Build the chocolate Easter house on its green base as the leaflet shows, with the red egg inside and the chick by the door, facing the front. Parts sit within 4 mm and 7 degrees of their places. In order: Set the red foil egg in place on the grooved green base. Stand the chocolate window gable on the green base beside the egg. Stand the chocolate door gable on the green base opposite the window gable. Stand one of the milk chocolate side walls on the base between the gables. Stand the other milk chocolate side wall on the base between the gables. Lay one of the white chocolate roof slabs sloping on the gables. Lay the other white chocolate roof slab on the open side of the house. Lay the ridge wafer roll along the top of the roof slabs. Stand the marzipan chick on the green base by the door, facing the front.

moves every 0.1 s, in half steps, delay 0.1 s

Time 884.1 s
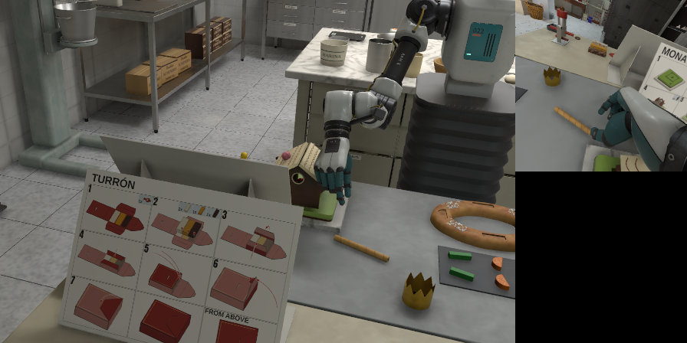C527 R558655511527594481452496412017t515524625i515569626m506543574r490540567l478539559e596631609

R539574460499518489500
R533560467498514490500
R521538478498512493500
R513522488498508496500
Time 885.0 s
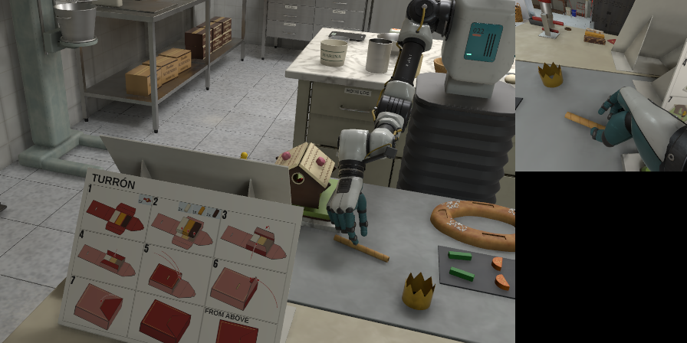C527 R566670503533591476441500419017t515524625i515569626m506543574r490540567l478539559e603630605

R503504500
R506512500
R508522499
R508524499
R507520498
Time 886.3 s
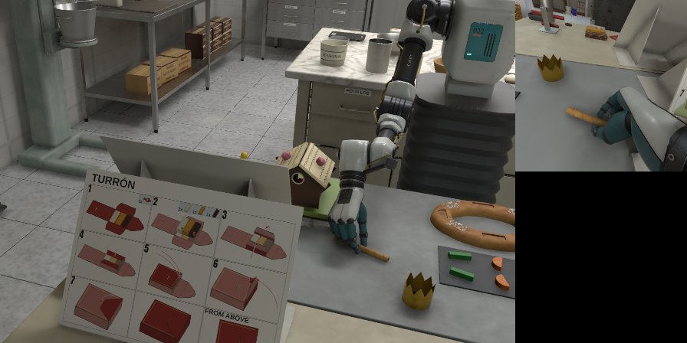C527 R567677502533591476441500419007t515531625i516562626m506543574r490540567l478539559e604630604

Rt500505500i501493500
Rt500502499i500497499
Rt500506498i501493497r500500499
Rt500510497i501489496m500500497r500500497l501500498
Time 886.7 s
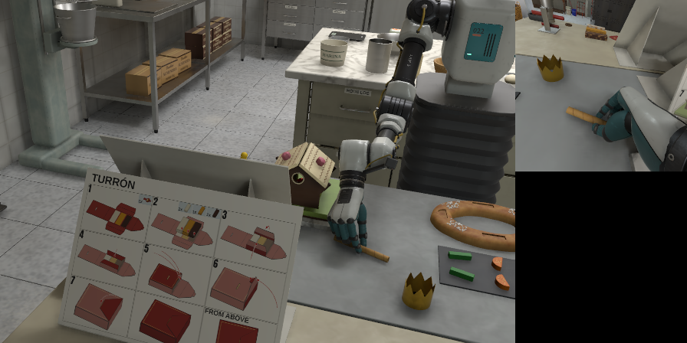C527 R567677502533591476441500419003t515532625i516558626m506543574r490540566l478539559e604630604

Rt501513496i502488496
Rm500500497r500500497l501501497
Rt501513496i502489496m500500497r500500497
Rm500500497r500500497l501500498
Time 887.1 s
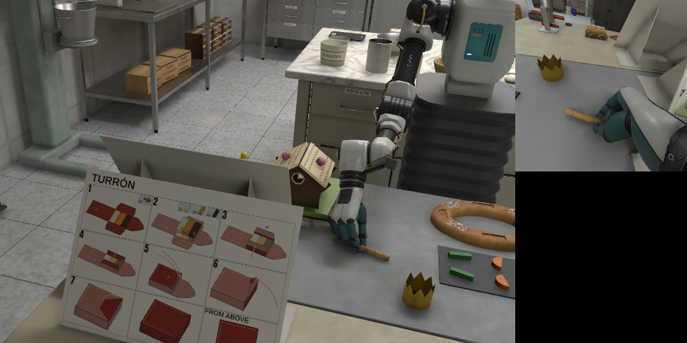C527 R567677502533591476441500419001t515534624i516557626m506543570r490540563l479540556e604630604

Rt501511497i501488496m500500497r500500497l500500498
hold
R502494501m500500497r500500497l500500498
R502480501
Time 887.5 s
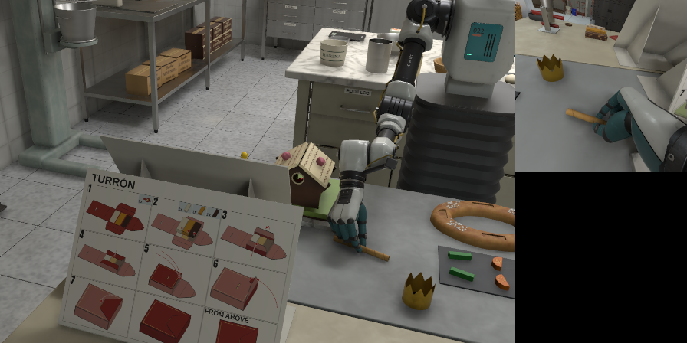C527 R567677502533591476441500419001t515534624i516556626m506544567r490540560l479540554e604630604

R503464503i502489496m500500497r500501497l500501498
R504446511500504500500
R505434525500510500500m500501498
R510426547500520500500m500501498r499501499l500501499
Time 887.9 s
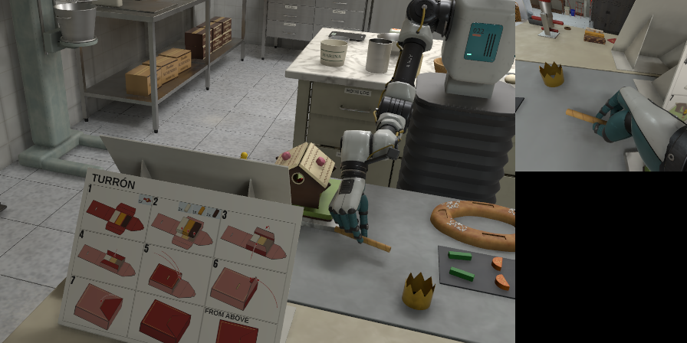C527 R567667504532591475438500421001t515534624i516556626m506544564r490541557l478541552e605632607

R514424567501526498500
R515418578501532498500
R515418581500534500500t502512496r500502499
R515418581500534500500
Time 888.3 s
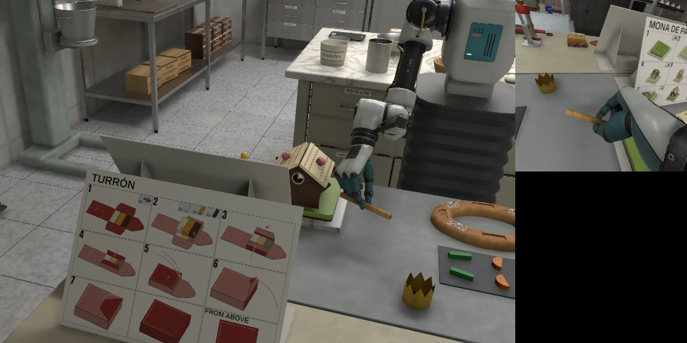C527 R570651519525591468422500437001t515534624i516556626m506545563r490542556l478542551e610640616

R515418581501534498500
R509420579503536500500
R501426574503536500500
R484438565501536498500
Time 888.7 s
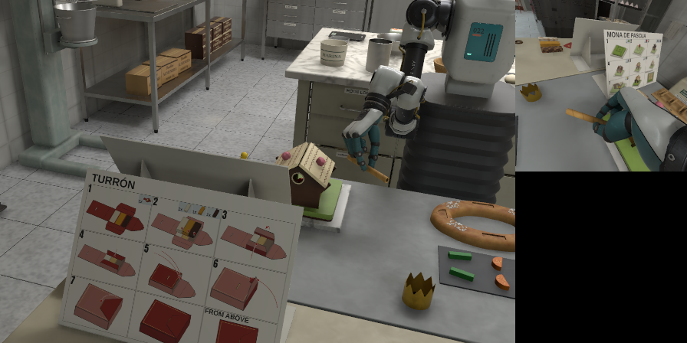C527 R571635536516591463409500459001t515535624i516556626m506545563r490543556l478542551e616642617

R468452554501538498500
R447468541503538500500
R435482531502538501500
R424490525502540501500
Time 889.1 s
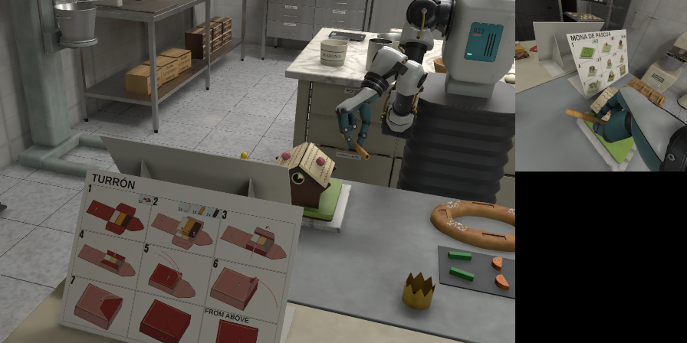C527 R560628545506591460401500486001t515535624i516556626m506545563r490543556l478542551e609641617

R419494521500540500500
R416496518500540500500
R421498519500536500500
R433506517502532501500
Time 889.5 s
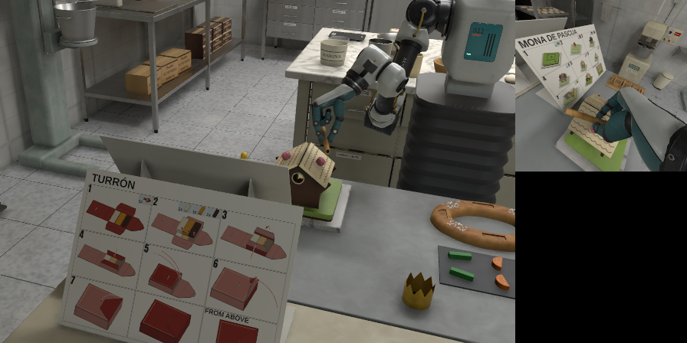C527 R542628549495591460401501515001t515535624i516556626m506545563r490543556l478542551e597637619

R447514513502526501500
R472522508500514500500
R490522505500506500500
R502512501
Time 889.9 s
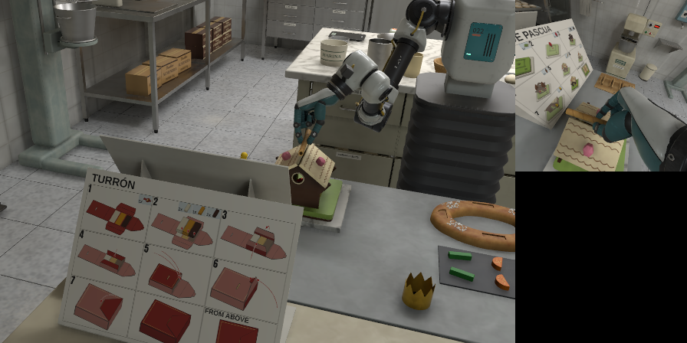C527 R534632551490592461404501527001t515535624i516557626m506545563r490543556l478542551e593636621

R504502501
hold
hold
hold
R502496501499502502500
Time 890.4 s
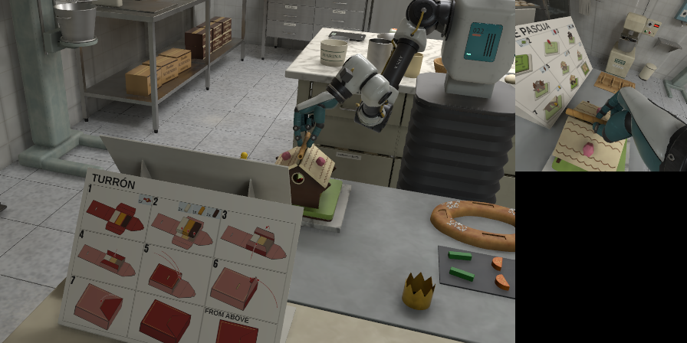C527 R534633551490592461404501527001t515535624i516557626m506545563r490543556l478542551e593637621

R502498501
R504502501499502502500
R504502501500504500500
R504502501500504500500
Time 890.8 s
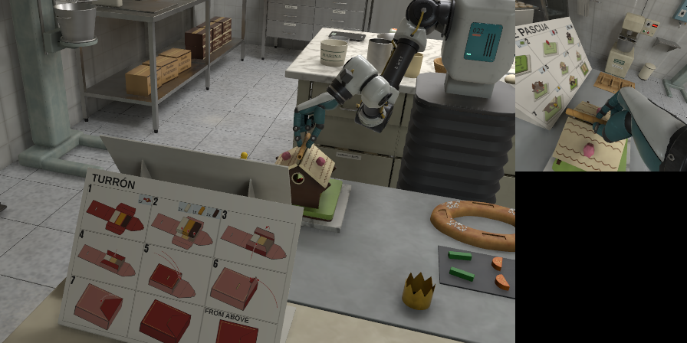C527 R534634551488591461404500529001t515535624i516557626m506545563r490543556l478542551e594637621

R503500503499504502500
R503502503
R503502503499504502500
R503504503
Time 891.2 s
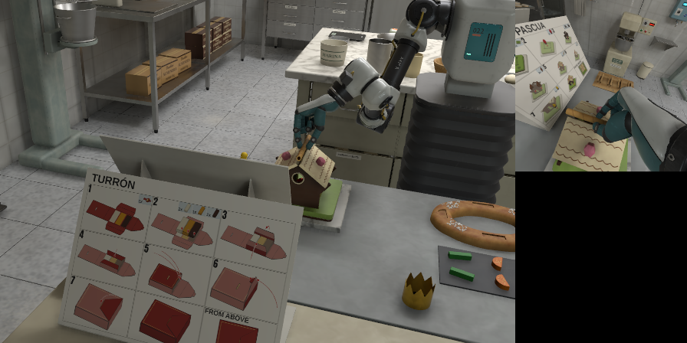C527 R534635551487591461405500532001t515535624i516557626m506545563r490543556l478542551e595638621

R503506503
R504506501
R504506501
R502504501
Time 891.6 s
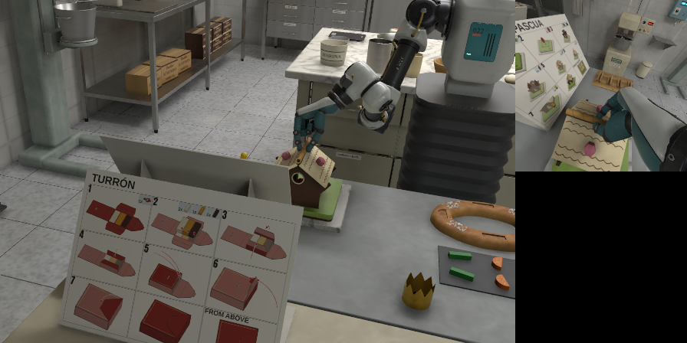C527 R534637551486591461405500532001t515535624i516557626m506545563r490543556l478542551e596638622

hold
Rt502510497
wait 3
Rt501508498i501491497
Rt500503499i500497499
Rt500499500i500501500
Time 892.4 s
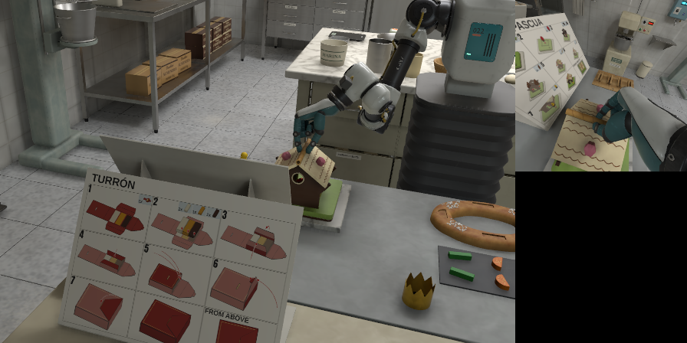C527 R534637552486591461405500532001t516534624i516556626m506545563r490543556l478542551e595638622

Rt500497500i500503500
Rt501496500i500505500
Rt500491500i499512500m500498503r500498504l501498502
R504496501i499510500m500499507r500499504l501497503
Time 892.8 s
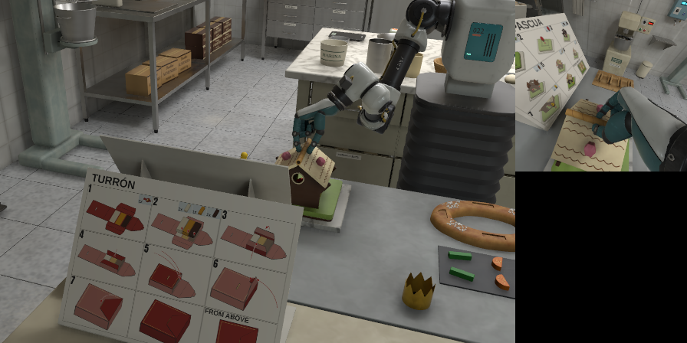C527 R534637552486591461405500532007t516530624i516560626m506545563r490543556l478542551e595638622

Rt499497500i499506500m500499505r500498507l500498505
Rm500500503l500499504
Rm500500502r500500504
Rr500500502l501500502
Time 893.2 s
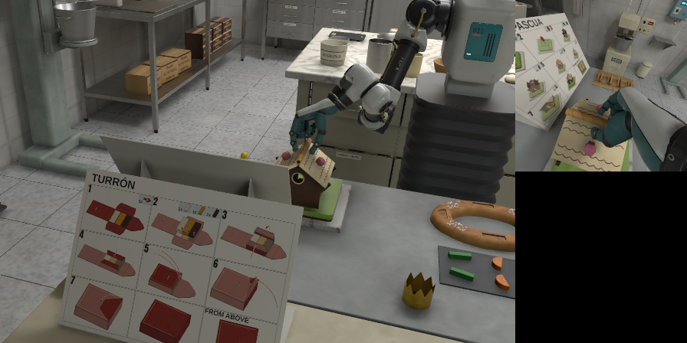C527 R534637552486591461405500532016t515525624i515569626m506543569r490541563l478539556e596638622

R503488503m500500502r500500502
R503478505m500500502l500500502
R505466507m500500502r500500502
R505460510m500500502
